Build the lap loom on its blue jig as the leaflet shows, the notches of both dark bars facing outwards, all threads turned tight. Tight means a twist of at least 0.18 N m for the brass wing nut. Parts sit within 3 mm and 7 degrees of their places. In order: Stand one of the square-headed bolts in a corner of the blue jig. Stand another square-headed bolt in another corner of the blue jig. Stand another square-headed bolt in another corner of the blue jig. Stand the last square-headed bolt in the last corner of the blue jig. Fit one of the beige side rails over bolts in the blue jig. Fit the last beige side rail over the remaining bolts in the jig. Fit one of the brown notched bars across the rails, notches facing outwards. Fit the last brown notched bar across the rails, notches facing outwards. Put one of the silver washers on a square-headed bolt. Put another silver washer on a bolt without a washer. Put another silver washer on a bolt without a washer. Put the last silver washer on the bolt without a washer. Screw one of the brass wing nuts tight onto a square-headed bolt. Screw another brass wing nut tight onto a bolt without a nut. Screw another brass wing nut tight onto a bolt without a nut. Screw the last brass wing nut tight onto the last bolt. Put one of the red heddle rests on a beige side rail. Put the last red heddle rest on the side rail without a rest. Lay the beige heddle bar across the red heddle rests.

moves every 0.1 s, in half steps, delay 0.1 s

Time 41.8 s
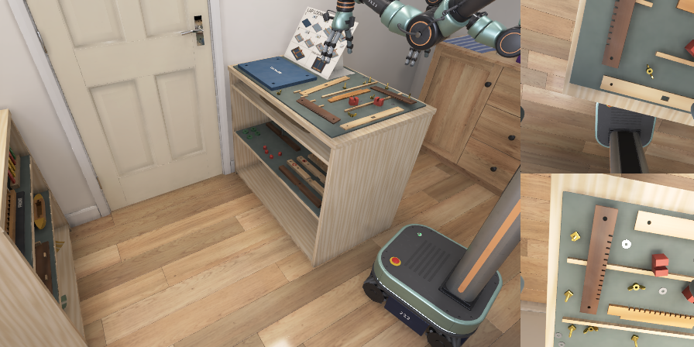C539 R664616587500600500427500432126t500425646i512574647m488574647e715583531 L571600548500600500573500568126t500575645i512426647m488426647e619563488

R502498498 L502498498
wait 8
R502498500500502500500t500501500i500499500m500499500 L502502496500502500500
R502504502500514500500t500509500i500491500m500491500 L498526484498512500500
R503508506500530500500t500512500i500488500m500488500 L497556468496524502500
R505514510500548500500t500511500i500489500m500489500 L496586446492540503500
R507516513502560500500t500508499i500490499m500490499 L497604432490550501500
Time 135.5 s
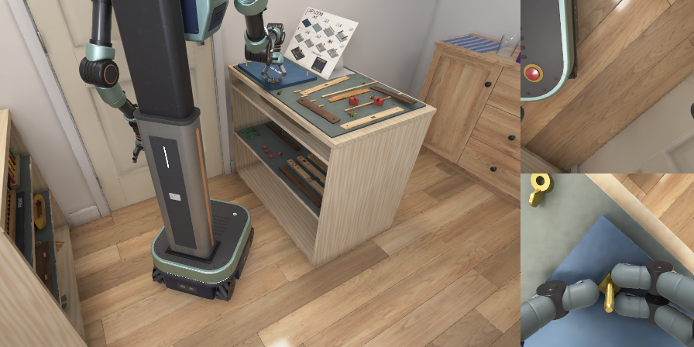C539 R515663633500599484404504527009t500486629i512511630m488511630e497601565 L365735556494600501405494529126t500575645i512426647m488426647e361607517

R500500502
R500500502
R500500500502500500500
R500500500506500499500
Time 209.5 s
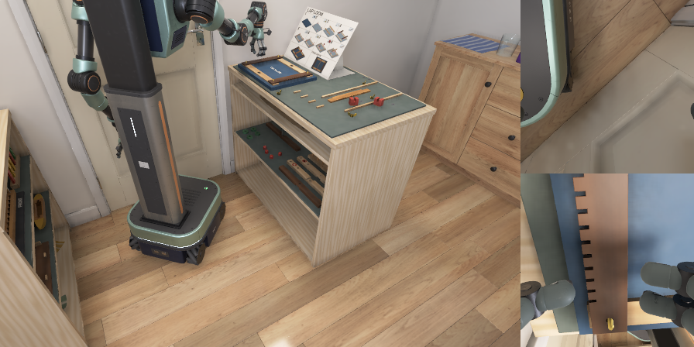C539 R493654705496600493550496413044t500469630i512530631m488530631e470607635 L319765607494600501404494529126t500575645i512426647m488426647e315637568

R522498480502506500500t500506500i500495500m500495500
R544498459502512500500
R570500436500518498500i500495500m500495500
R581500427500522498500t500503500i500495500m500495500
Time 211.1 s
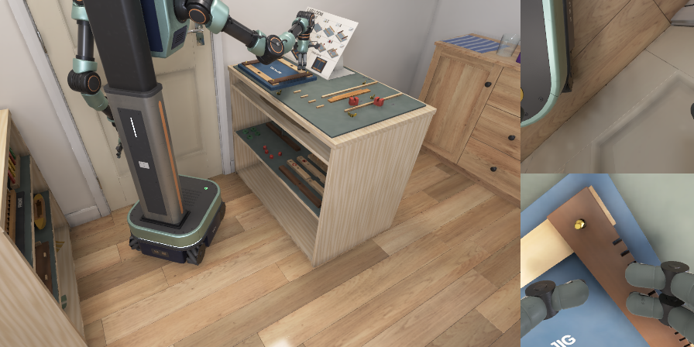C539 R553654653499600498496498400025t500478630i512520631m488521630e508610591 L319765607494600501404494529126t500575645i512426647m488426647e315637568

R580498425502524498500
R577496427502522498500
R568496438502518500500
R553498452502514500500
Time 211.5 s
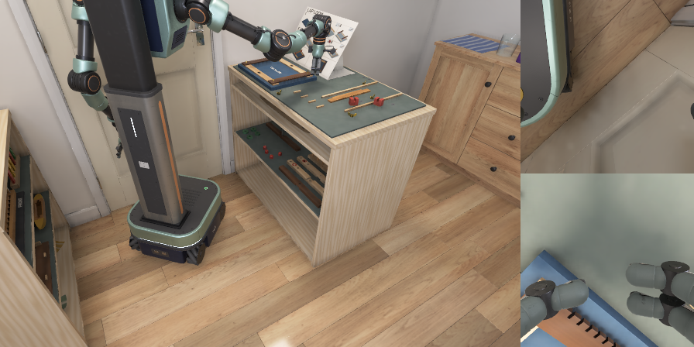C539 R569654638499600500480499402025t500478630i512521631m488521630e515603581 L319765607494600501404494529126t500575645i512426647m488426647e315637568

R527498473502508498500
R509496489
hold
hold
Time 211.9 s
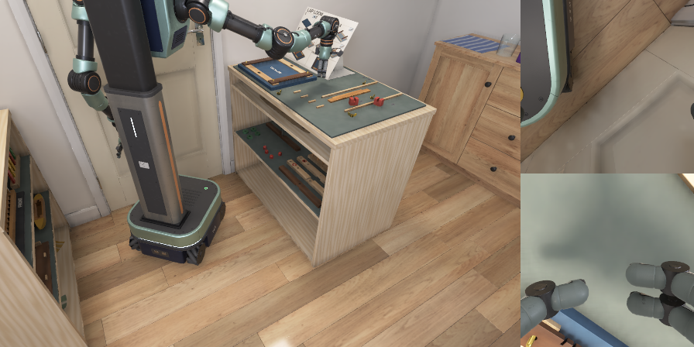C539 R575654633500600501475501403025t500478630i512521631m488521630e517600578 L319765607494600501404494529126t500575645i512426647m488426647e315637568

hold
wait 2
R496496500
hold
hold
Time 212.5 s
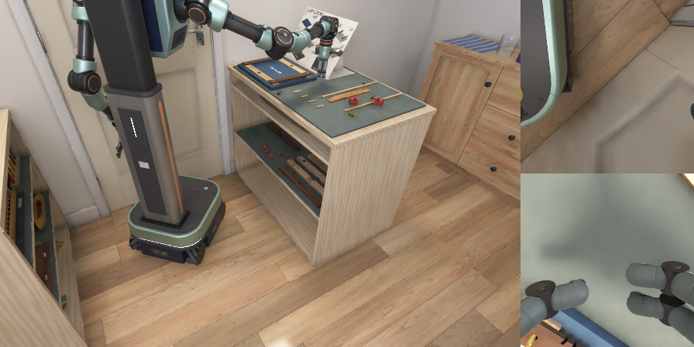C539 R575654634500600501475501403025t500478630i512521631m488521630e517600578 L319765607494600501404494529126t500575645i512426647m488426647e315637568

hold
B499497500
B497490500
B494480500
B490469500
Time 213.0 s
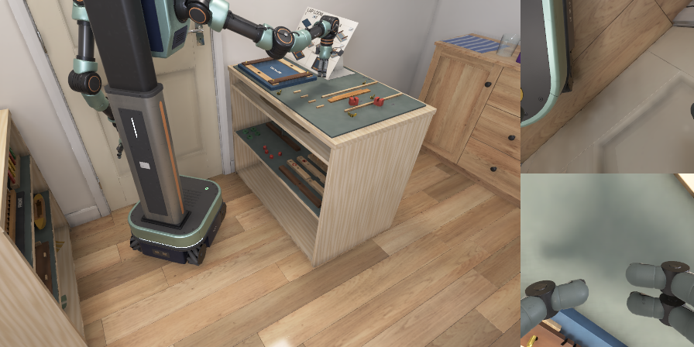C539 R576654633500600500475500403025t500478630i512521631m488521630e518600578 L321765606494600501404494529126t500575645i512426647m488426647e317637567

B487459500
B485450501
B483444501
B481437501
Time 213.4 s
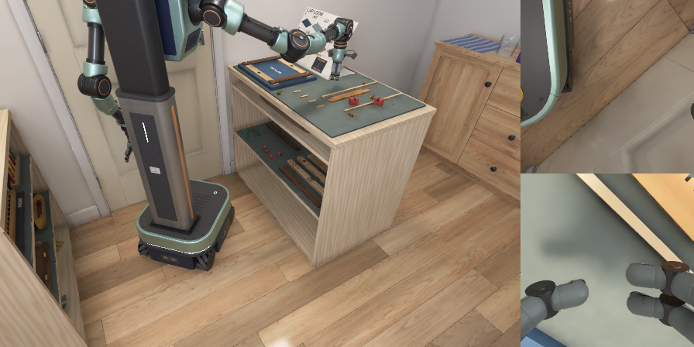C539 R592654623500600500475501403025t500478630i512521631m488521630e532600569 L337765596494600501404494529126t500575645i512426647m488426647e330637559

B480435500
B479432500
B478431500
B479434501
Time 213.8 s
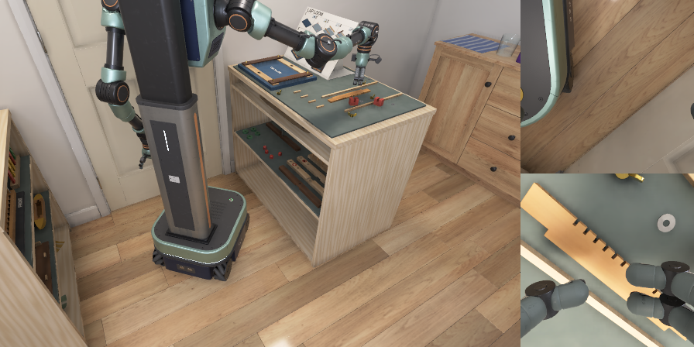C539 R616654608500600500475501403025t500478630i512521631m488521630e555600555 L361765581494600501404494528126t500575645i512426647m488426647e354637544

B481437501
B483443501
B484449500
B486457500
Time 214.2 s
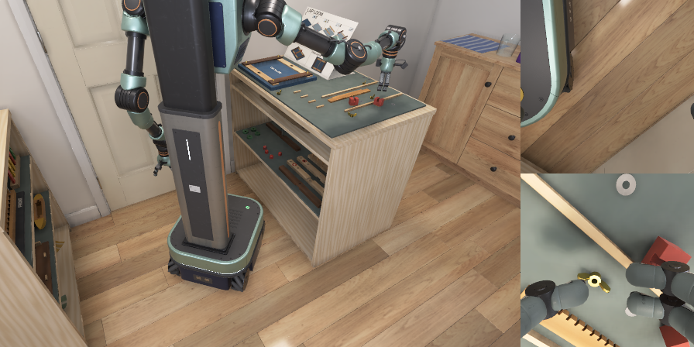C539 R639655594500600501475501403025t500478630i512521631m488521630e579600541 L383764566494600501404494528126t500575645i512426647m488426647e377637529

R496496498 B490467500
B493477500
B496487500
hold
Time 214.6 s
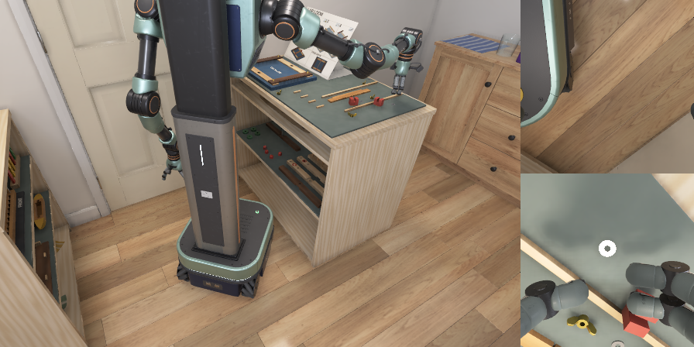C539 R650655587500600501475501403025t500478630i512521631m488521630e592600532 L395764559494600501404494528126t500575645i512426647m488426647e390637521

hold
hold
hold
hold
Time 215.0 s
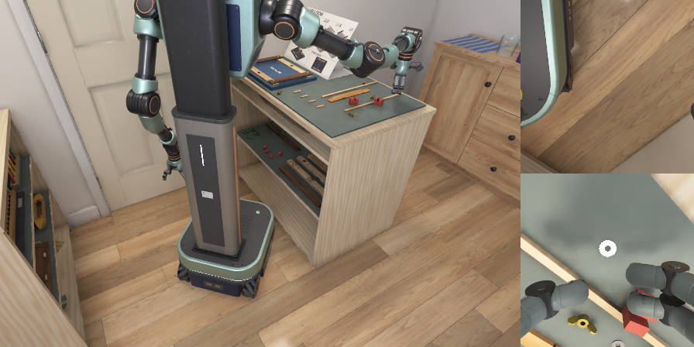C539 R650654587500600500475501403025t500478630i512521631m488521630e593600532 L395765559494600501404494528126t500575645i512426647m488426647e391637521

R506520495
R508540495 L498500500
R508556497
R506556497
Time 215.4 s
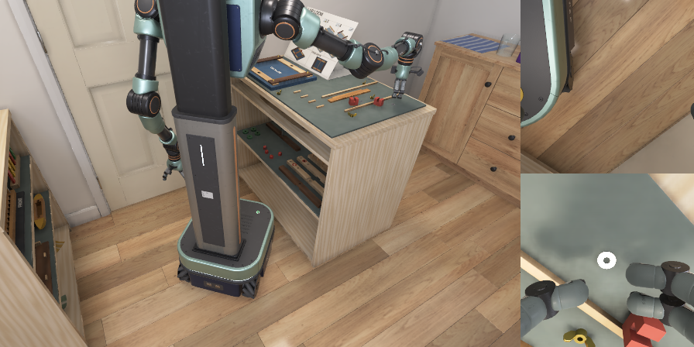C539 R652660586500600501475500403025t500478630i512521631m488521630e592601533 L395765559494600501404494528126t500575645i512426647m488426647e391637520

R500550500
R500536498
R498518498
R498504498
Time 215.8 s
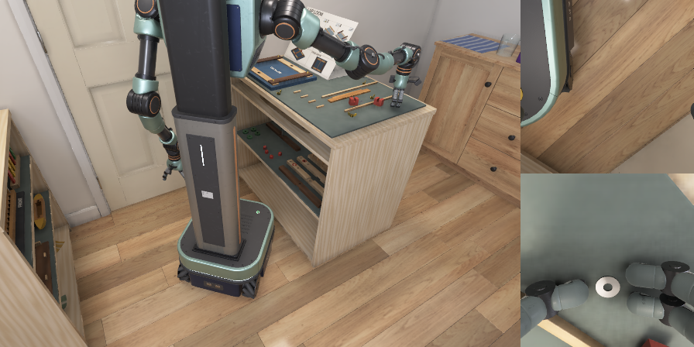C539 R652670586500600501475501403025t500478630i512521630m488521630e590604537 L395765559494600501404494528126t500575645i512426647m488426647e391637521

R498502498498500500500
Rt500499500
hold
Rt500504500i500496500m500496500
